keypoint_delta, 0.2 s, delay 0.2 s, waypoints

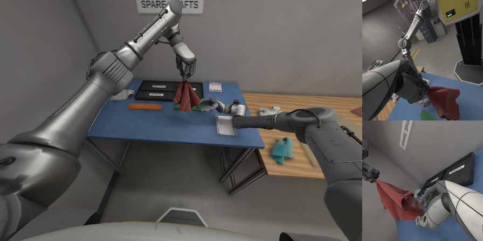R 117 501 556, -94 9 -32, -32 0 95, 31, tips 15 27 134, 25 74 136, 6 74 135, -11 75 131. L 19 311 566, 3 100 -2, -74 3 67, 0, tips 18 -47 132, 26 -53 135, 6 -44 131, -11 -51 131. Base. Head 5 48. Camera 630, 0 75 66, 100 0 0

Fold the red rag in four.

R498501499504502491497503512t499494500i500506500m500506500r500506500 L500500500500500500500500500t503471484i493523488m500504497 B500500500
